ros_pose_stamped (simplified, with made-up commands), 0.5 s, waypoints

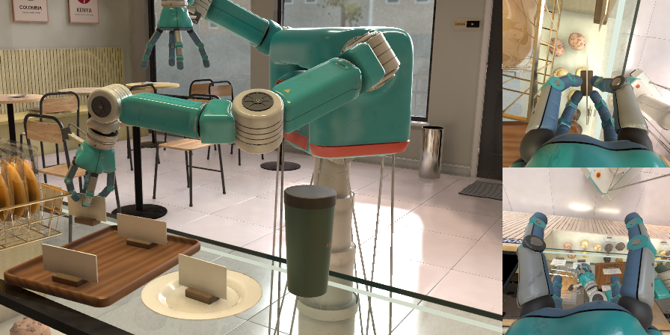R 418 32 1177, 0 0 -100, 0 100 0, 126, tips 0 -73 123, 72 0 123, 0 72 123, -72 0 123. L 634 207 914, 27 -25 -93, 0 -97 26, 20, tips 0 17 123, 17 0 123, 0 -17 123, -17 0 123. Camera 607 1411 1242, -25 -94 -22, -97 26 1
right_pose: {position: {x: 0.4180, y: 0.0316, z: 1.1765}, orientation: {x: 0.000, y: -1.000, z: 0.000, w: 0.001}}
right_gripper: {position: 0.1261}
right_thumb: {thumb_x: 0.0000, thumb_y: -0.0725, thumb_z: 0.1232}
right_index: {index_x: 0.0724, index_y: 0.0000, index_z: 0.1233}
right_middle: {middle_x: 0.0000, middle_y: 0.0724, middle_z: 0.1233}
right_ring: {ring_x: -0.0724, ring_y: 0.0000, ring_z: 0.1233}
left_pose: {position: {x: 0.6340, y: 0.2069, z: 0.9142}, orientation: {x: 0.982, y: 0.018, z: 0.135, w: 0.131}}
left_gripper: {position: 0.0205}
left_thumb: {thumb_x: 0.0000, thumb_y: 0.0170, thumb_z: 0.1231}
left_index: {index_x: 0.0169, index_y: 0.0000, index_z: 0.1232}
left_middle: {middle_x: 0.0000, middle_y: -0.0169, middle_z: 0.1232}
left_ring: {ring_x: -0.0169, ring_y: 0.0000, ring_z: 0.1232}

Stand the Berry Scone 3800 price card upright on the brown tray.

right_pose: {position: {x: 0.4177, y: 0.0317, z: 1.1766}, orientation: {x: 0.000, y: -1.000, z: 0.000, w: 0.000}}
left_pose: {position: {x: 0.6335, y: 0.2069, z: 0.9119}, orientation: {x: 0.982, y: 0.018, z: 0.135, w: 0.131}}
left_gripper: {position: 0.0029}
left_thumb: {thumb_x: 0.0000, thumb_y: 0.0073, thumb_z: 0.1231}
left_index: {index_x: 0.0078, index_y: 0.0000, index_z: 0.1233}
left_middle: {middle_x: 0.0000, middle_y: -0.0078, middle_z: 0.1233}
left_ring: {ring_x: -0.0078, ring_y: 0.0000, ring_z: 0.1233}
